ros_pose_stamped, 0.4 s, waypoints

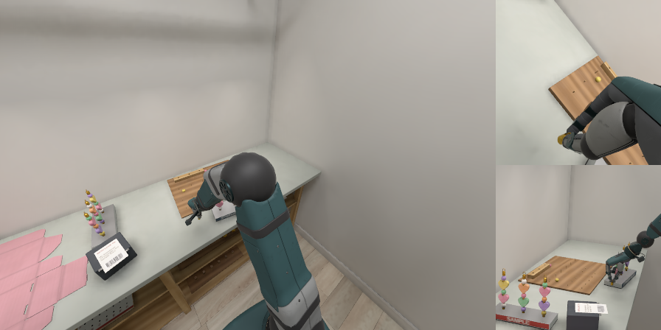R 584 129 68, 8 -5 -100, 95 30 6, 0, tips 15 39 124, 17 52 125, 6 44 66. Base. Camera 20 135 717, 74 -35 -57, -43 -90 0
pose: {position: {x: 0.5837, y: 0.1287, z: 0.0681}, orientation: {x: 0.592, y: 0.805, z: 0.003, w: 0.045}}
gripper: {position: 0.0000}
thumb: {thumb_x: 0.0148, thumb_y: 0.0385, thumb_z: 0.1243}
index: {index_x: 0.0166, index_y: 0.0516, index_z: 0.1254}
middle: {middle_x: 0.0064, middle_y: 0.0440, middle_z: 0.0658}
base: {forward: 0.0000, left: 0.0000, turn_left: 0.000}

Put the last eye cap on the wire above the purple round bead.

pose: {position: {x: 0.5982, y: 0.0721, z: 0.1467}, orientation: {x: 0.633, y: 0.773, z: 0.001, w: 0.046}}
thumb: {thumb_x: 0.0168, thumb_y: 0.0455, thumb_z: 0.1223}
index: {index_x: 0.0173, index_y: 0.0461, index_z: 0.1232}
middle: {middle_x: 0.0065, middle_y: 0.0450, middle_z: 0.0643}
